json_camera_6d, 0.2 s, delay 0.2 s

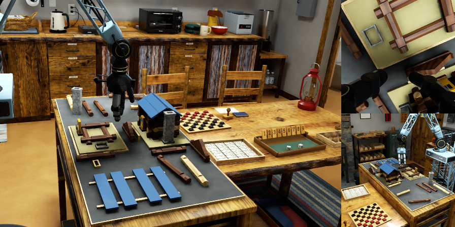R -214 -2 1493, -6 91 41, 10 -40 91, 35, tips 0 -30 176, 30 125 157, 0 28 178, -30 124 157. Camera 1564, 7 -93 -36
{"arm": {"position": [-0.214, -0.002, 1.493], "rotation": [-0.993, -0.097, 0.061, 0.095, -0.400, 0.912], "gripper": 0.035, "thumb": [0.000, -0.030, 0.176], "index": [0.030, 0.125, 0.157], "middle": [0.000, 0.028, 0.178], "ring": [-0.030, 0.124, 0.157]}}

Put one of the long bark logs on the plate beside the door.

{"arm": {"position": [-0.137, 0.015, 1.429], "rotation": [-0.936, -0.181, 0.303, 0.349, -0.348, 0.870], "gripper": 0.036, "thumb": [0.000, -0.030, 0.176], "index": [0.030, 0.125, 0.157], "middle": [0.000, 0.029, 0.178], "ring": [-0.030, 0.125, 0.157]}}
